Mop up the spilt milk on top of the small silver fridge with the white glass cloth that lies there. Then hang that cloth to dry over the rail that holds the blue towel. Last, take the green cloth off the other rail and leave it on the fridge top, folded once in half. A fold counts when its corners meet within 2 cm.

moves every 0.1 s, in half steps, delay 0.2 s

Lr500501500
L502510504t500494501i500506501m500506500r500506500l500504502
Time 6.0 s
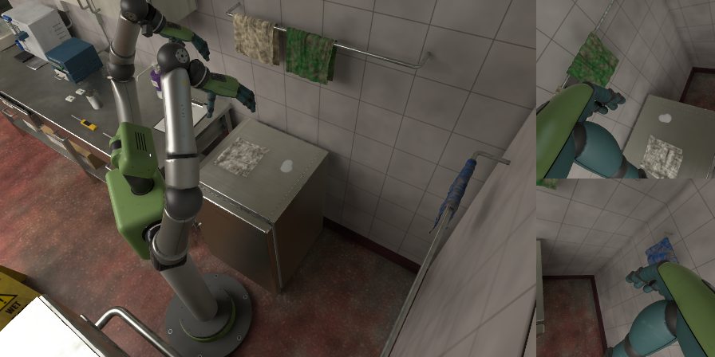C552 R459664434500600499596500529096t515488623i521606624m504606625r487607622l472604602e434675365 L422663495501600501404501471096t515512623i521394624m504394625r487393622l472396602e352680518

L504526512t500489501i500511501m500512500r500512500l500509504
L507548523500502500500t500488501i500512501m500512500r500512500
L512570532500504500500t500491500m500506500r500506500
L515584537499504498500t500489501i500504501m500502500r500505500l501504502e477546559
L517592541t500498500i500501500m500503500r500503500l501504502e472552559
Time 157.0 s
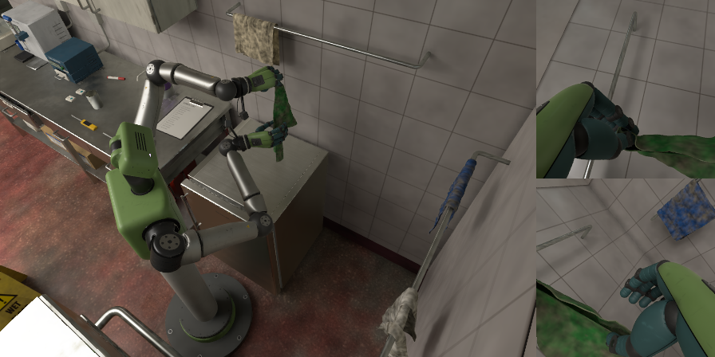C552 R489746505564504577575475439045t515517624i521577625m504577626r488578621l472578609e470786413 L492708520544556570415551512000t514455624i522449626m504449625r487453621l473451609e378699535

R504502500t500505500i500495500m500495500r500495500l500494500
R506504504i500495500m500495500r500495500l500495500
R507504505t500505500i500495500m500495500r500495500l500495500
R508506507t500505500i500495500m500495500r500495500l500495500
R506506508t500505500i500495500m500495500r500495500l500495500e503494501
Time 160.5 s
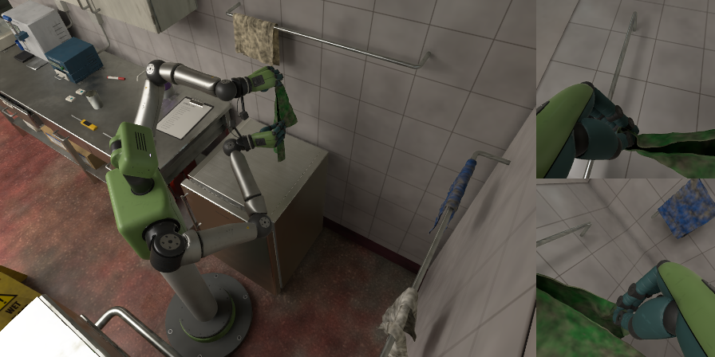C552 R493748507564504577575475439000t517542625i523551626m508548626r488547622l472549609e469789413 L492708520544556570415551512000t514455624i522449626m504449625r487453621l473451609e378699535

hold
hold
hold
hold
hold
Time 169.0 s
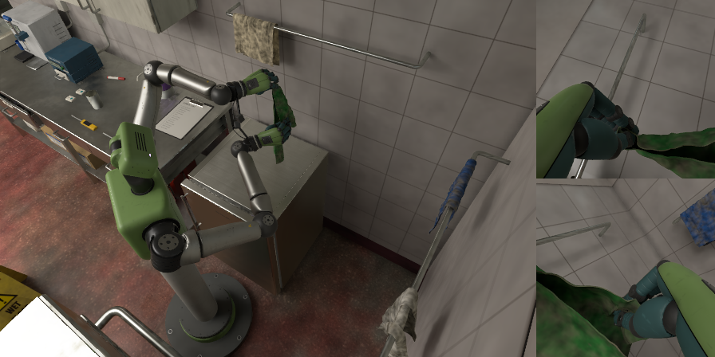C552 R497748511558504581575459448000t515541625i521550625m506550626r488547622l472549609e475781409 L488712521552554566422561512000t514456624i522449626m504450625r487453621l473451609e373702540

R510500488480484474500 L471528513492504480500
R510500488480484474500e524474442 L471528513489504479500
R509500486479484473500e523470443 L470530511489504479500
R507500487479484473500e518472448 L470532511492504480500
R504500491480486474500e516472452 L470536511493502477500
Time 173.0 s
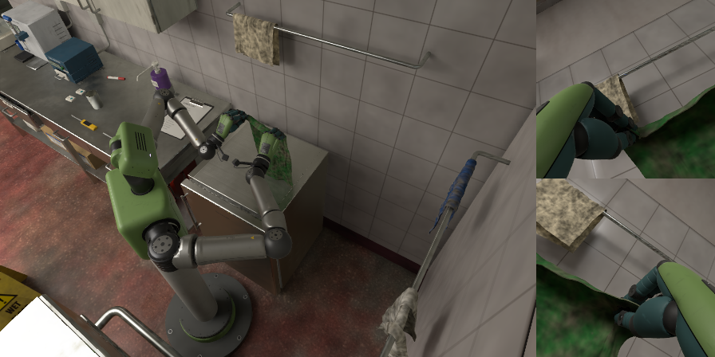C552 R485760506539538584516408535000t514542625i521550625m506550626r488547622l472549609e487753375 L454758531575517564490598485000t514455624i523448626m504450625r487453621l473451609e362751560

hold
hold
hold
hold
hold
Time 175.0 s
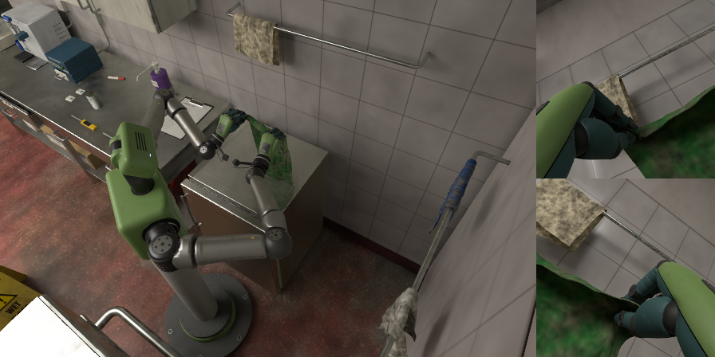C552 R485760506539538584516408535000t514542625i521550625m506550626r488547622l472549609e487753375 L454758532575517564490598485000t514455624i523448626m504450626r487453621l473451609e362751560

hold
hold
hold
hold
hold
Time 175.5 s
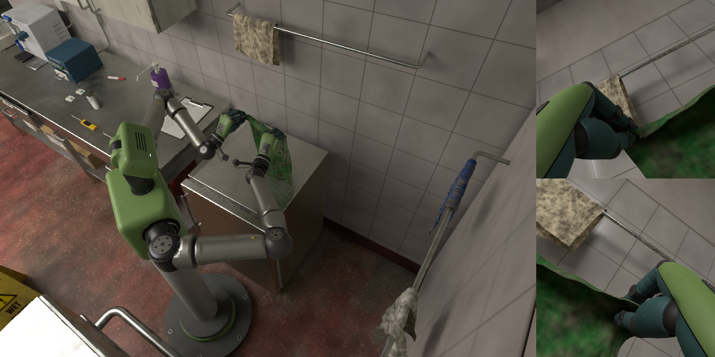C552 R485760506539538584516408535000t514542625i521550625m506550626r488547622l472549609e487753375 L454758531575517564490598485000t514455624i523448626m504450626r487453621l473451609e362751560

hold
hold
hold
hold
hold
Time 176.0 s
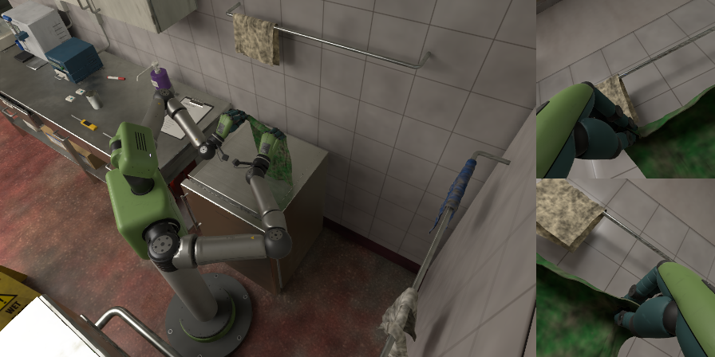C552 R485760506539538584516408535000t514542625i521550625m506550626r488547622l472549609e487753375 L454758532575517564490598485000t514455624i523448626m504449626r487453621l473451609e362751560

hold
hold
hold
hold
hold
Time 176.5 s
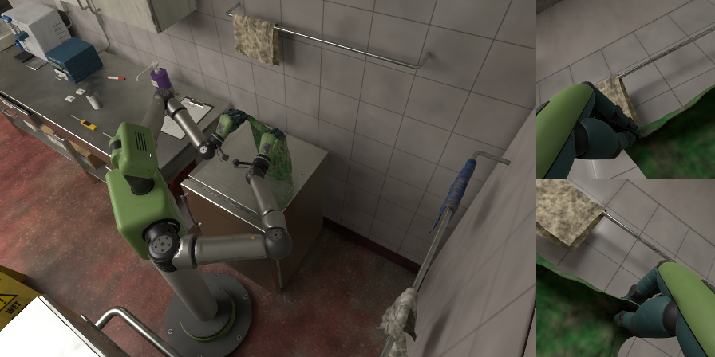C552 R485760506539538584516408535000t514542625i521550625m506550626r488547622l472549609e487753375 L454758532575517564490598485000t514455624i523448626m504449626r487453621l473451609e362751560

hold
hold
hold
hold
hold
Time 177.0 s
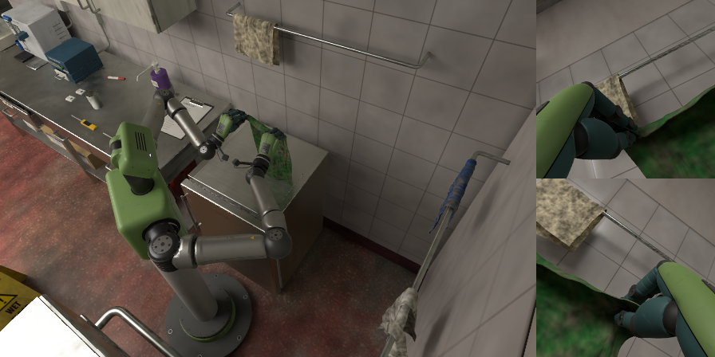C552 R485760506539538584516408535000t514542625i521550625m506550626r488547622l472549609e487753375 L454758532575517564490598485000t514455624i523448626m504449626r487453621l473451609e362751560

R504506498 L501502502
R504512498501500502500 L502506504
R504516500 L502508504
R504516500 L502506504e500512500
R504518500 L502506504e498516501
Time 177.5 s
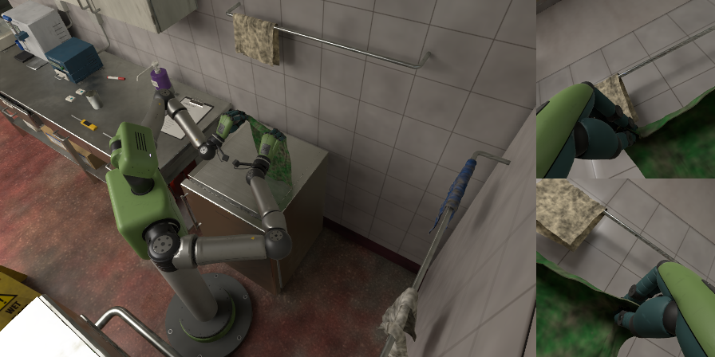C552 R485762506538538584516408535000t514542625i521550625m506550626r488547622l472549609e487754375 L454759532575517564490598485000t514455624i523448626m504449626r487453621l473451609e362751560

R504522500 L502512504501498502500e500518500
R505532502 L503524505
R509540504 L505536509499498503500
R517548516496502502500 L515546520497500504500
R528552528495502503500e498518526 L525550532495500507500
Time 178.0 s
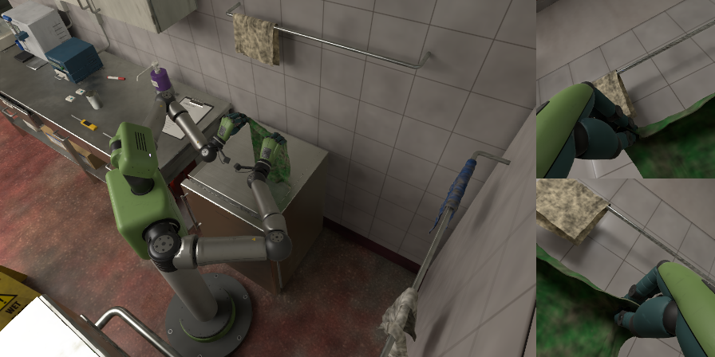C552 R485768506538538584516408535000t514542625i521550625m506550626r488547622l472549609e487758376 L455763532575517564490598485000t514455624i523449626m504449626r487453621l473451609e362755560

R536554535495500503500e496518531 L531552543494500510500
R541552540495500503500 L535552547493500513500
R543552543493502504500 L536550549491500514500e500500500
R543552543493502504500 L537550551491500514500e503498501
R543552543493502504500 L537550551493500513500e504500500
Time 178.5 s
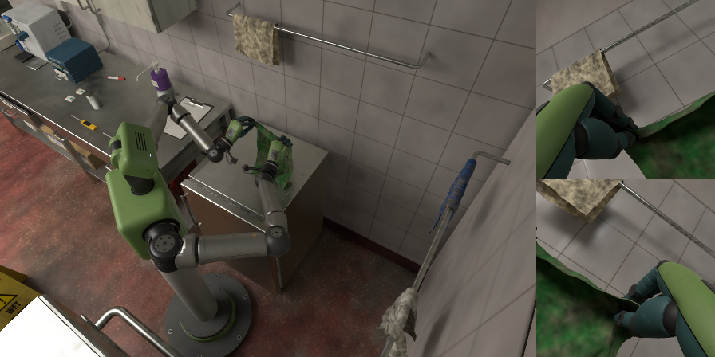C552 R493782515538543582518410539000t514542625i521550625m506551626r488547622l472549609e486764383 L462777541574526562482596480000t514455624i523448626m504449626r487453621l473451609e363759560

R543552543493502504500 L536550549491502514500e506504499
R543552543495502503500 L537550551491502514500e508504498
R542552542495502503500 L536548549493500513500e513504498
R542550542493502504500 L536550549491500514500e514504497
R542550542493502504500 L537550551491500514500e516504496
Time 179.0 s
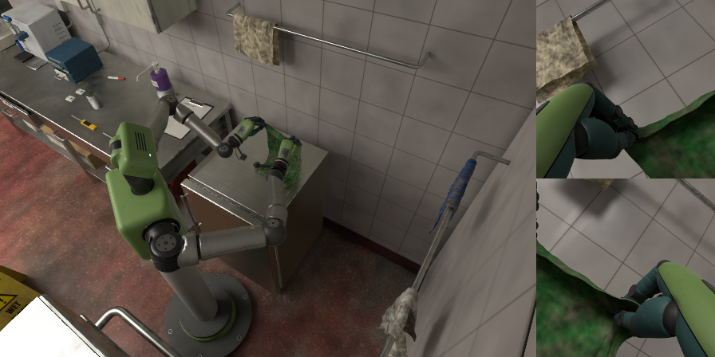C552 R503797528537549579521413545000t514542625i521550625m506551626r488547622l472549609e482771395 L473791553571539558471592474000t514455624i523448626m504449626r487453621l473451609e365760560

R543550543495502503500 L535550551491500514500e518506495
R542552542495502503500 L536550549491500514500e521506496
R538552539493502504500 L533552546491500514500e522506495
R532552531492502506500e455534557 L524550537492500515500
R511546503490502507500e479540511 L499542507490500516500
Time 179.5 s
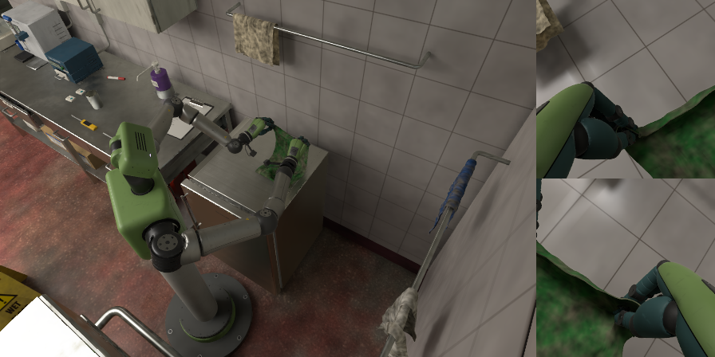C552 R513811540536555575523417550000t514542625i522550626m506551626r488547622l472549609e475778410 L483805565567551554461586467000t514454624i523448626m504449626r487453621l473451609e370761559

R487540475488500506500e507538465 L476534476488500515500
R477524460489500505500 L464526460489500513500
R473522460489500505500 L461524459490500512500
R474524462489500505500 L462526461492498511500
R476526463492500506500 L465528462492498511500
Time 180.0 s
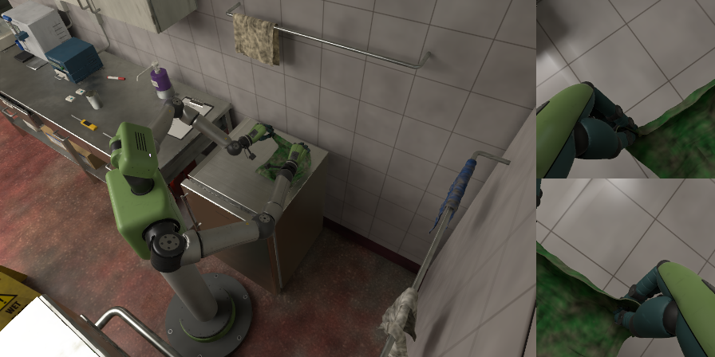C552 R511821537532564570528423558000t514543625i522550626m506551626r488547622l472549609e472786411 L479816561560564548450577460000t514454624i523448626m504449626r487453621l473451609e370762559

R477530464492500506500 L467532467492500511500e494502501
R478532466491500505500 L469532471492500511500e498500501
R481530467491500505500 L472532472493498508500
R482530469494500505500 L472536472493498508500
R483532471494500505500 L472536472494500510500
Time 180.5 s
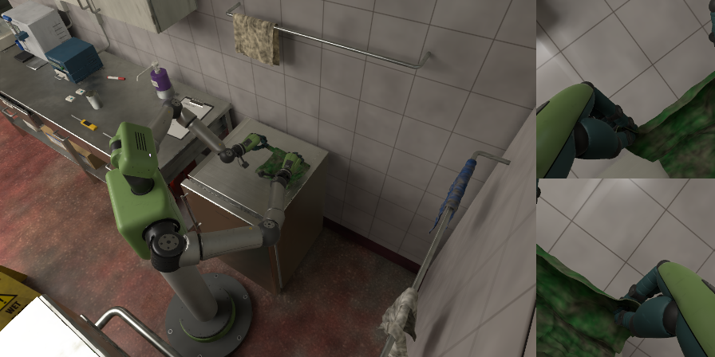C552 R503829528529571564530430564000t514543625i522550626m506551627r488547622l472549609e477783402 L470824551555572543444570455000t514454624i523448626m504449626r487453621l473451609e368764559

R483532471493500504500 L475534473494500510500
R486528473493502504500 L476532476493500508500
R489522479495502503500 L479526481495500507500e504504498
R495512487496500502500 L486516491
L496506497499498503500
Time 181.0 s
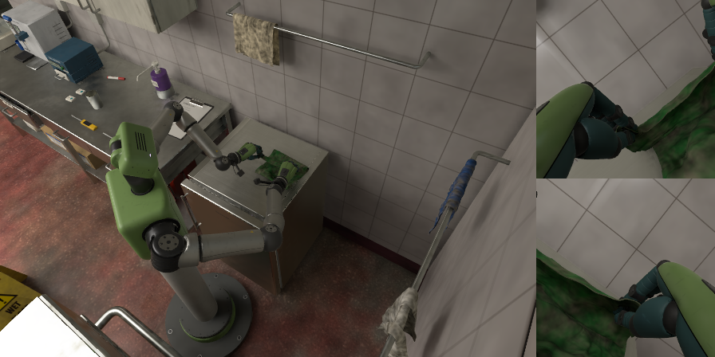C552 R497837521526576560532435568000t514543625i522550626m506551627r488547622l472549609e479783396 L464834543550578539440563451000t514454624i523448626m504448626r487453621l473451609e368768558

L499502503
R505500497
hold
R505498497 L500496504
R505484497504502498500 L500480504503500496500
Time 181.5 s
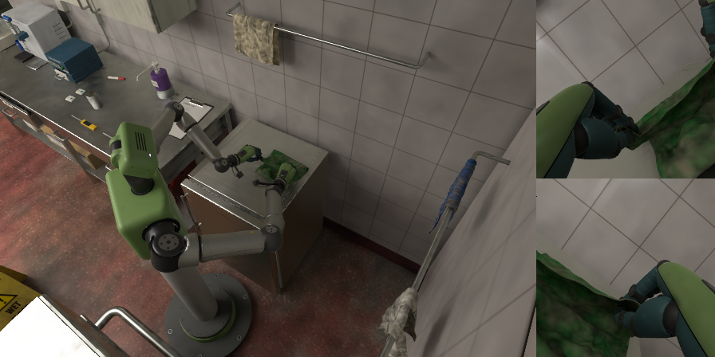C552 R496838520525576559532436569000t514543625i522550626m506551627r488547622l472549609e479783396 L463835542549578538439562451000t514454624i523447626m504448626r487453621l473451609e369768558

R505464497509502495500 L501460506507500492500
R503440496514502493500 L500436509513498486500
R501424497518502491500 L500418509518498482500e485480506
R501416497518504491500 L501408511519498479500e487476505
R503410496520504492500 L501402511519498477500e485476506
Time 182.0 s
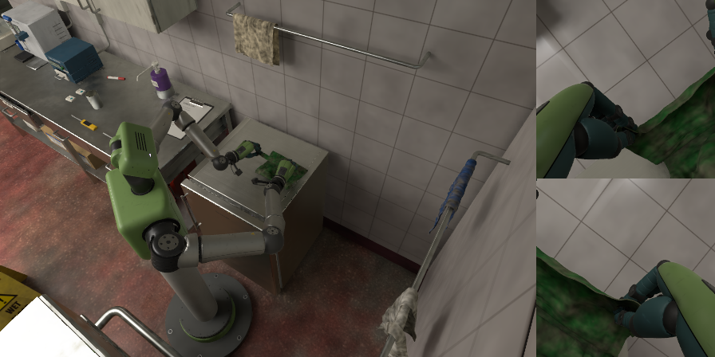C552 R496828520529571565530429564000t514543625i522550626m506551627r488547622l472549609e480782393 L463825543555571544445570455000t514454624i523448626m504449626r487453621l473451609e367767559

R499410494520502492500 L499406507519498477500e484480504
R495410491520502490500 L497406504519498479500e486482503
R493412486518502491500 L493408499517496480500e486482503
R489414483516502492500 L487412493515496481500e486484503
R485420480513500495500 L485416488515498481500e487484502
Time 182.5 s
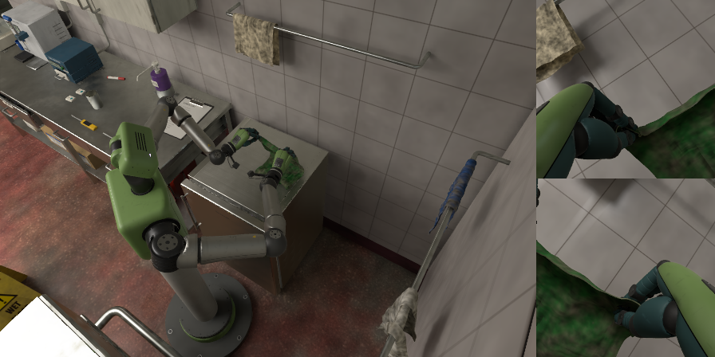C552 R494801519536555576523416549000t514543625i522550626m506551627r488547622l472549609e483776387 L463796544568548556464588469000t514454624i523448626m504449626r487453621l473451609e362760560

R483422475512500496500 L481418485513498482500e487484502
R479424473512500496500 L477424482512496485500e489486501
R479426473512500496500 L476426479511496486500e494486501
R479426473510500497500 L477426478511498486500e496486500
R479428473510500497500 L477428478511498486500e496486500
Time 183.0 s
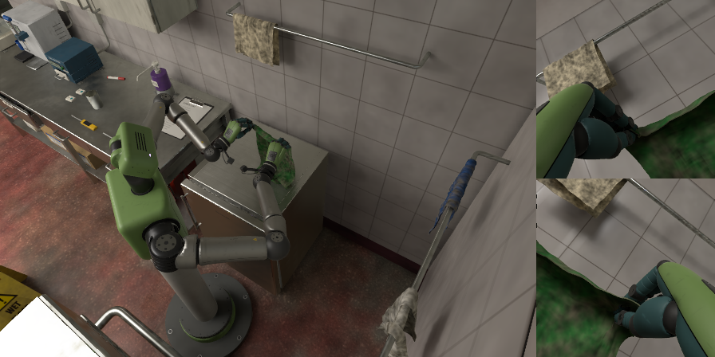C552 R489782514537546581520411541000t514543625i522550626m506551626r488547622l472549609e485770382 L458777539572532561477595477000t514454624i523448626m504449626r487453621l473451609e360757561

R481432476507500496500 L479430481509498486500e496486500
R485438480505502497500 L482438487507498492500e494484501
R488444486504500500500 L486444491506498495500
R493450490 L488448495
R496454493 L492454497
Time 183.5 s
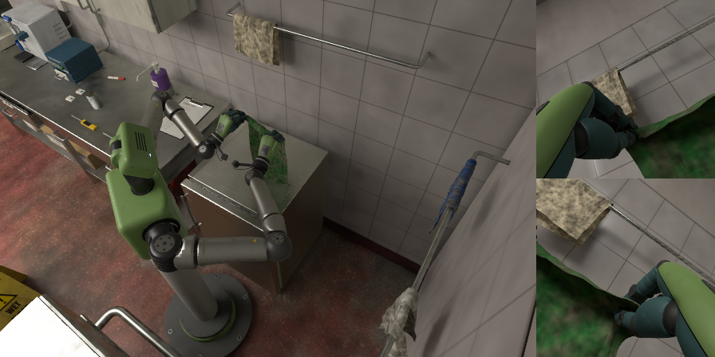C552 R483765508539540583517408536000t514543625i522550626m506551626r488547622l472549609e487762377 L453759534575520564488598484000t514454624i523448626m504449626r487453621l473451609e358753561

R495456496 L494456501502498499500
R497460495502502499500 L496460500
R498468496 L496466500
R501480497 L496478502500500500500
R502492499501500502500
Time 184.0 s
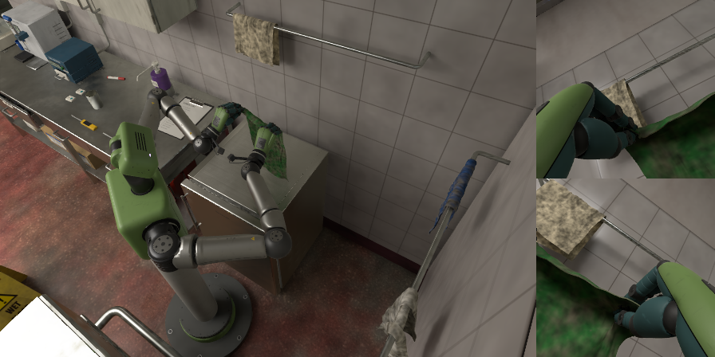C552 R481753506539539584516408535000t514543625i522550626m506551626r488547622l472549609e487755376 L451748533574518564489598485000t514454624i523448626m504449626r487453621l473451609e355750561

hold
hold
hold
hold
hold
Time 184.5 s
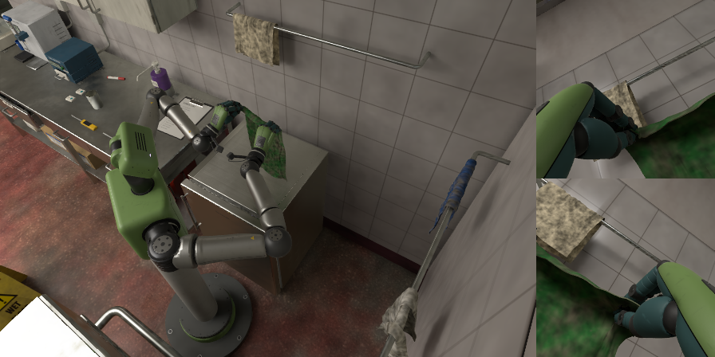C552 R481752507538539584517408535000t514543625i522550626m506551626r488547622l472549609e487753376 L450746533575518564489598485000t514454624i523448626m504449626r487453621l473451609e354749561

hold
hold
hold
hold
hold
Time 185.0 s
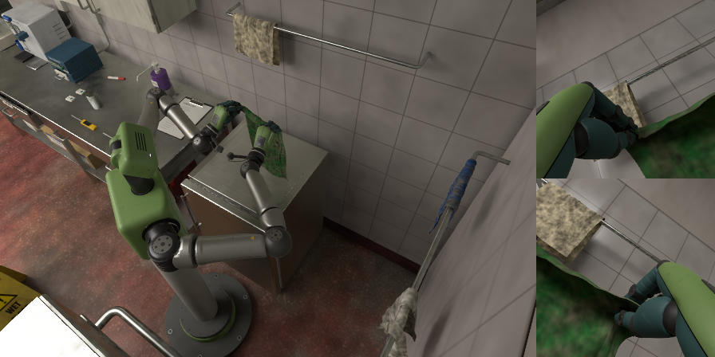C552 R481752507538539584517408535000t514543625i522550626m506551626r488547622l472549609e487753376 L450746533575518564489598485000t514454624i523448626m504449626r487453621l473451609e354749561

R504514498 L501514502e506498499
R504532498 L501530502e509504500
R505548497 L501542502e512514501
R505554497 L501552502e515520499
R506556499 L501554502e516522501
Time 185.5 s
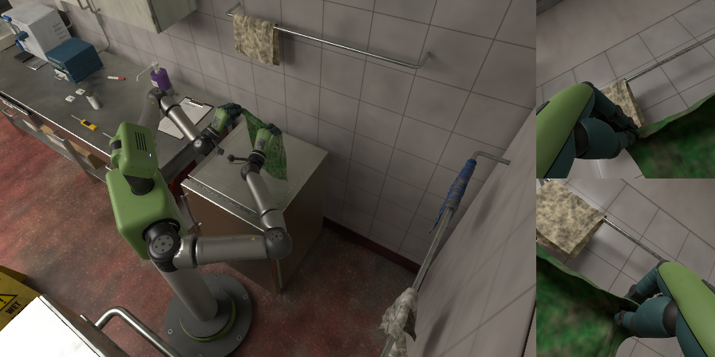C552 R481756506538539584517408535000t514543625i522550626m506551626r488547622l472549609e487755376 L450751533575518564489598485000t514454624i523448626m504449626r487453621l473451609e355750561

R507556501 L504554503e515520499
R511546503 L506544508
R514536506 L511534512e506522499
R517528511 L514526515e500526500
R522522516 L517522520
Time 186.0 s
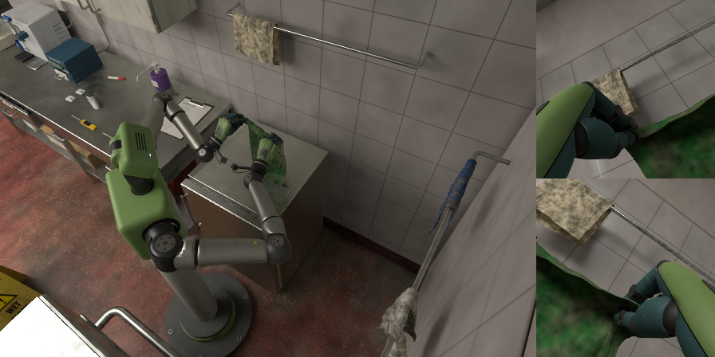C552 R482769507538539584517408535000t514543625i522550626m506551626r488547622l472549609e486765376 L451764533575518564489598485000t514454624i523448626m504449626r487453621l473451609e359755561

R525516518 L519514524499500503500
R526512520498500501500 L522510525497500504500
R526508520 L524506526498498505500
R526504520498502501500 L523504527498498505500
R528504519497502504500 L523504527496500506500
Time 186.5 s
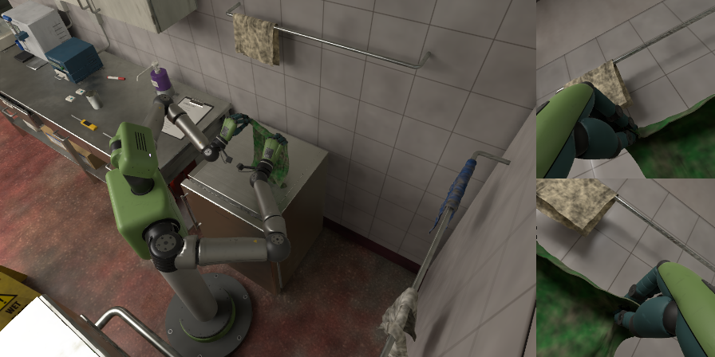C552 R487774512538540584517408536000t514543625i522550626m506551627r488547622l472549609e486769380 L457769538575520564488598484000t514454624i523448626m504449626r487453621l473451609e359759561

R528504519e500492518 L523504527496500506500
R526504520498502501500 L522502525497500504500
R523504518498502501500 L518502522497500504500
R515504508 L510500515
hold
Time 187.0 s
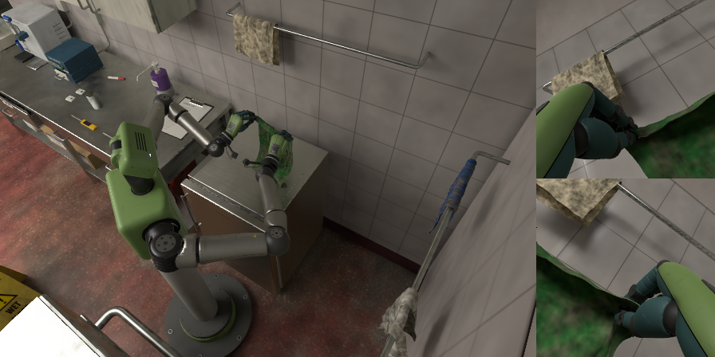C552 R493776518538542582518409538000t514543625i522550626m506551627r488547622l472549609e485767385 L463770544574525563484597481000t514454624i523448626m504449626r487453621l473451609e359758561

hold
hold
hold
hold
hold
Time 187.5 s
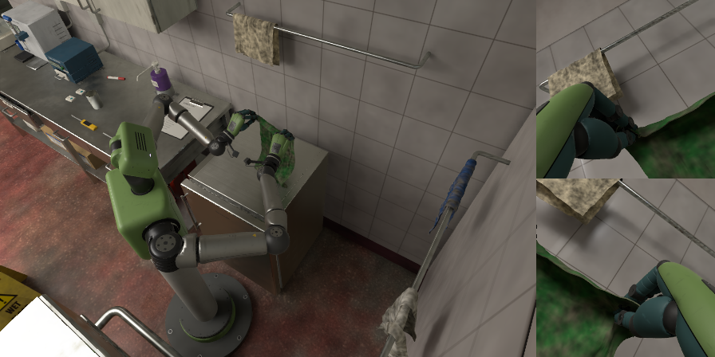C552 R494776519538542582518409538000t514543625i522550626m506551627r488547622l472549609e485767386 L464771545574525562483597481000t514454624i523448626m504449626r487453621l473451609e359758561

hold
hold
hold
hold
hold
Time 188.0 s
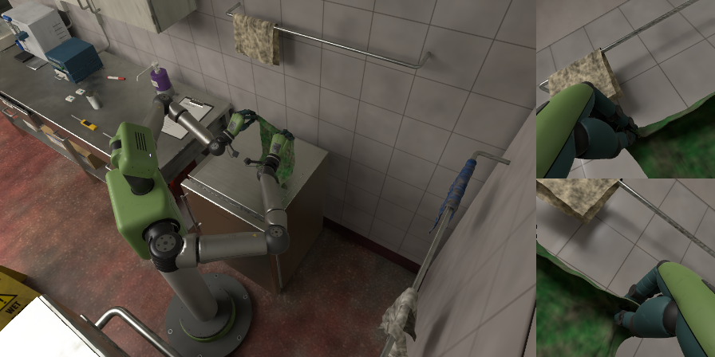C552 R494776519538542582518409538000t514543625i522550626m506551627r488547622l472549609e485767386 L464770545574525562483597481000t514454624i523448626m504449626r487453621l473451609e359758561

hold
hold
hold
hold
hold
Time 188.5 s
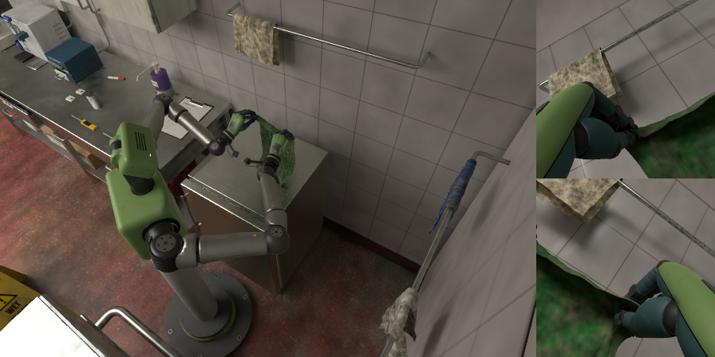C552 R494776519538542582518409538000t514543625i522550626m506551627r488547622l472549609e485767386 L464770545574525562483597481000t514454624i523448626m504449626r487453621l473451609e359758561

hold
hold
hold
R514512509498500501500 L509512513498500505500
R523526519496500502500 L517524525496500509500e503494501
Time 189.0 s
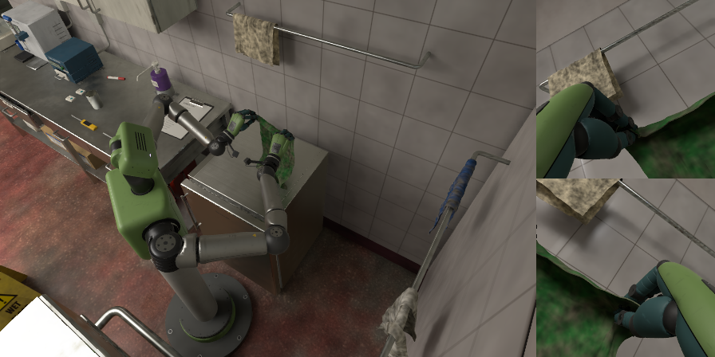C552 R494776519538542582518409538000t514543625i522550626m506551627r488547622l472549609e485767386 L464770545574525562483597481000t514454624i523448626m504449626r487453621l473451609e359758561

R531538529495502503500 L525536535492500511500
R532542531493502504500 L526540538493500513500
R533548535493502504500 L528546542493500513500
R536552535495502503500 L530550541491500514500
R537556533496502505500 L530552541491500514500e515502499
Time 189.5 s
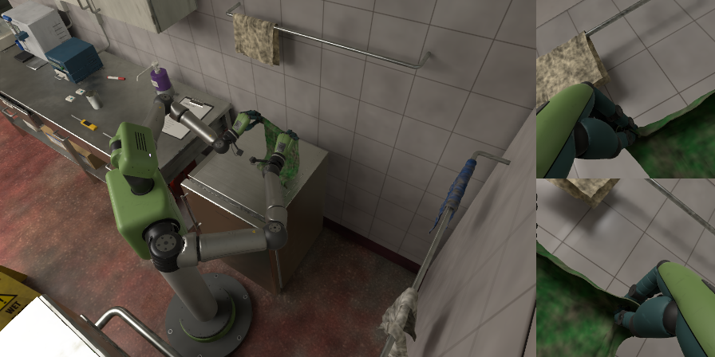C552 R500785526537547580520412543000t514543625i522550626m506551627r488547622l472549609e484770391 L469779552572534560475594476000t514454624i523448626m504449626r487453621l473451609e360758561

R536556531495502503500 L530554541492500511500e519502497
R537560533495502503500 L531556543492500511500
R538558534495502503500 L530558541493500513500
R538560534495502503500 L530558541493500513500
R536562531495502503500 L530558541492500511500e524510494
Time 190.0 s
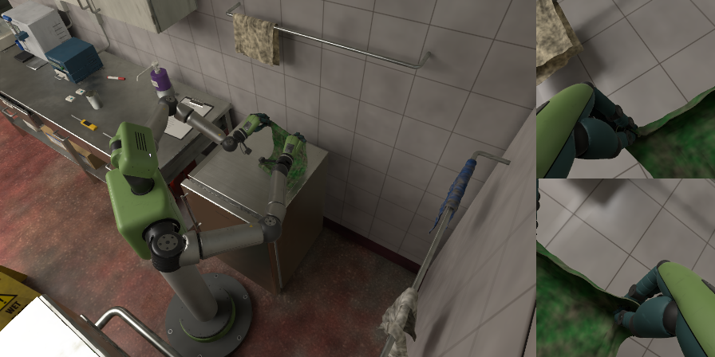C552 R508800536536553577523415547000t514543625i522550626m506551627r488547622l472549609e478778402 L478795561568546556465589470000t514454624i523448626m504449626r487453621l473451609e364760560

R531562525493502504500 L524560533490500512500e524508494
R523558513491502505500 L513556520491500514500e518508495
R506546490490502507500 L493544495491500514500e504504498
R490534467490500507500 L475534468489500514500
R481524454489500505500 L467524454491500514500
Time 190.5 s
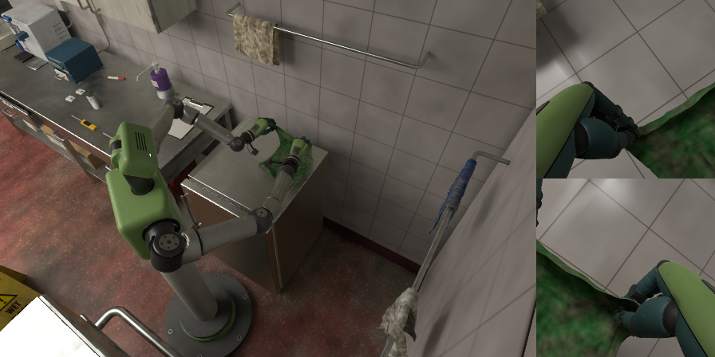C552 R514816543535559573525419554000t514543625i522550626m506551627r488547622l472549609e469784416 L484811568564557552455582464000t514454624i523448626m504449626r487453621l473451609e370763558

R479524455489500505500 L468524456490498512500
R481526458490500507500 L467528458490498512500
R482528460492500506500 L468530460492500511500e496502500
R483528462491500505500 L473530465492500511500e502502499
R485530463491500505500 L476532467492498511500e504506498
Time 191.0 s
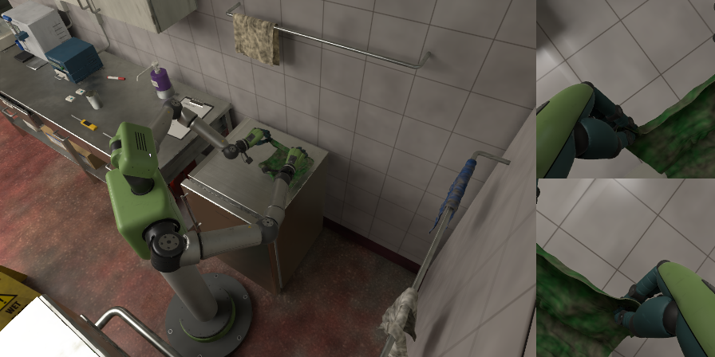C552 R508823532531567567529426561000t514543625i522550626m506551627r488547622l472549609e475784405 L475819555557568546447574458000t514454624i523447626m504448626r487453621l473451609e368765559

R487530466493500504500 L477534469493498508500e504510498
R487532466494500505500 L476538470493500508500e504512498
R487532466494502505500 L478536471494500510500
R488532468493502504500 L477536469494500510500
R490530471493500504500 L479532473495498507500
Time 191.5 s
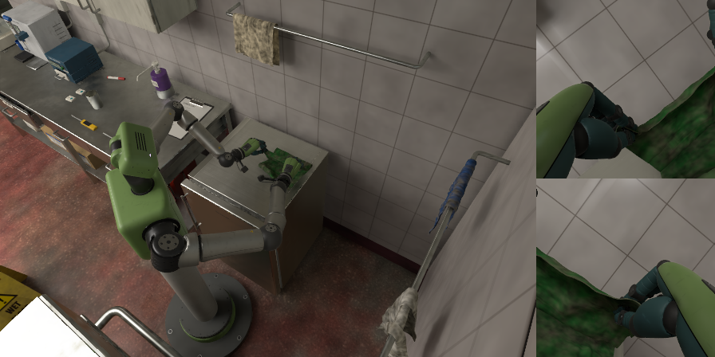C552 R502832523527573563531431566000t514543625i522550626m506551627r488547622l472549609e478783397 L469828545552575541442567453000t514454624i523447626m504448626r487453621l473451609e369767558

R493524477495500503500 L483526480495498507500
R499514485 L490514489
L497506499499500503500
L499502503
R505498497
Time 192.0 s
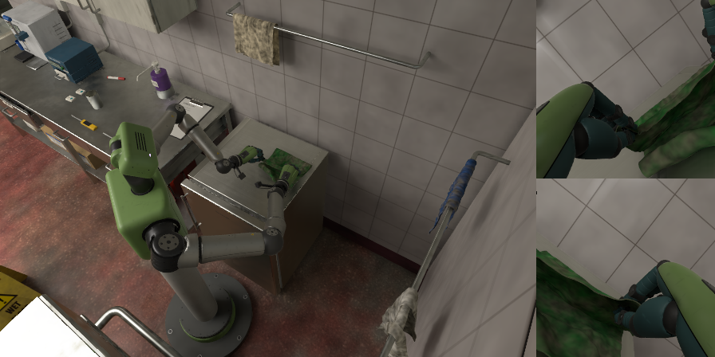C552 R499838518526576560532435569000t514543625i522550626m506551627r488547622l472549609e479784393 L465835539549578539439562450000t514453624i523447626m504448626r487453621l473451609e370770557

R504496495 L497498504
R503484496503502501500 L498482505497498504500
R500468496506502499500 L498462505496498506500e488470508
R496448493511502495500 L496436506494498510500e482456509
R494432492514502493500 L496416506490496512500e474448511
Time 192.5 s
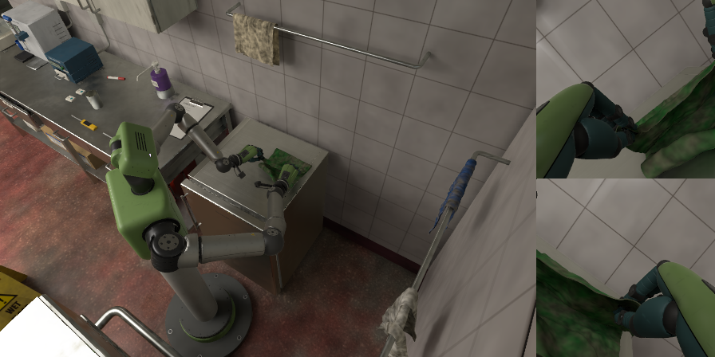C552 R498835517526575561532434568000t514543625i522550626m506551627r488547622l472549609e480783393 L465832539548579538439561450000t514453624i523447626m504448626r487453621l473451609e370770558

R492424493516500492500 L496406509489496514500e471446510
R491420491516500492500 L497402508489496514500e474444507
R491420491517502494500 L496402506489496514500e478446505
R490422489517502494500 L495404503491498514500e479450502
R489420488517502494500 L494406501490498512500e482454500
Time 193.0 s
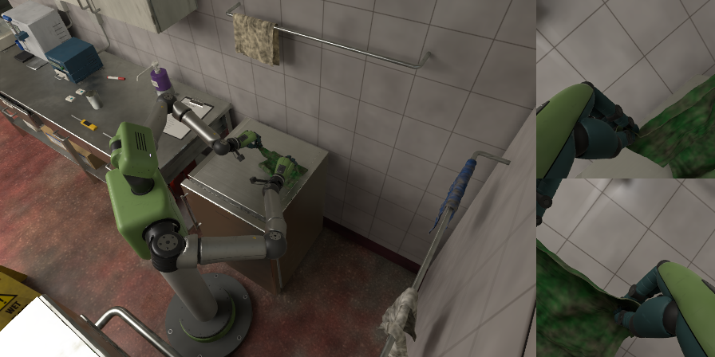C552 R495816516531565570527424559000t514543625i522550626m506551627r488547622l472549609e482779387 L464810540538587532434549443000t514453623i523447626m504448626r487453621l473451609e364757560

R488418486516502492500 L494406496489498513500e486454498
R489422483514502493500 L492408493488498515500
R488422481513500495500 L491412491489498514500
R487424480513500495500 L490416489489500513500
R487426480512502494500 L489418488489500513500
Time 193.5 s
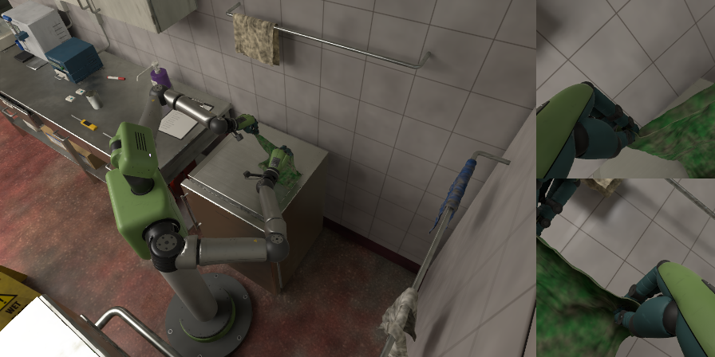C552 R491794513535552578522415547000t514543625i522550626m506551627r488547622l472549609e484774382 L461786539526594524430535437000t514453623i523447627m504448626r487453621l473451609e360745560

R487424480511502495500e506468481 L488418486489500513500e500458491
R488428477512502496500e506468481 L487420484490500512500e502458490
R485432476512500496500 L487426484490500512500e504464491
R485440476510500497500 L486434482491502509500e504468491
R485448476508502498500 L484444481493502508500
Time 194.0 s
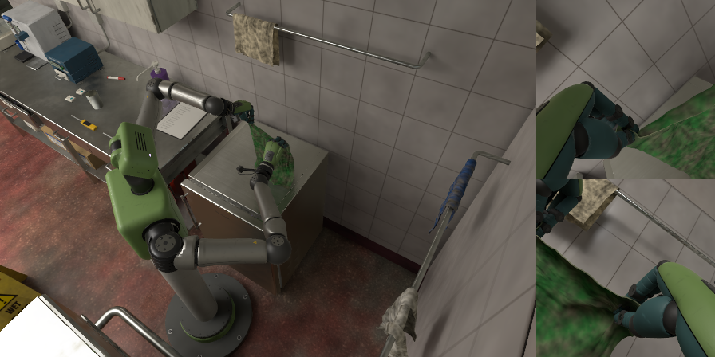C552 R487774508538542582518409538000t514543625i522550626m506551627r488547622l472549609e486766376 L458765535515598515428521434000t514453623i523447627m504448626r487453621l473451609e360735558

R483454475507500496500 L482450478495500507500
R485464474505500497500 L482460478494500505500
R485470476506500499500 L482466478496502505500
R485472479 L482468478496502505500
R485474476504500500500 L482470478
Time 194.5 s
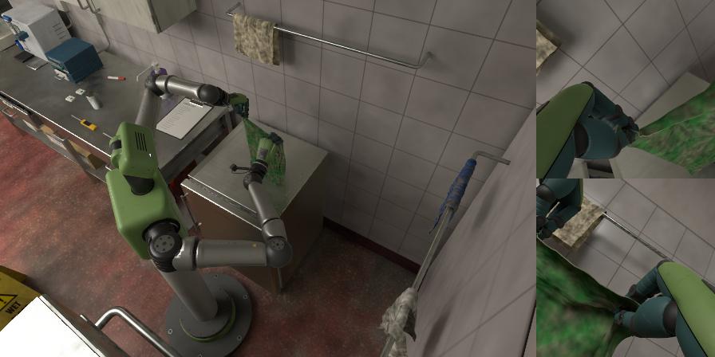C552 R482762501538537585516407533000t514543625i522550626m506551627r488547622l472549609e487761371 L453753529509599508427512433000t514453623i523447627m504448626r487453621l473451609e361728556

R486474478504500500500 L484470477497500504500
R488478481 L485474480497500504500
R496488488502502499500 L492484488
hold
hold
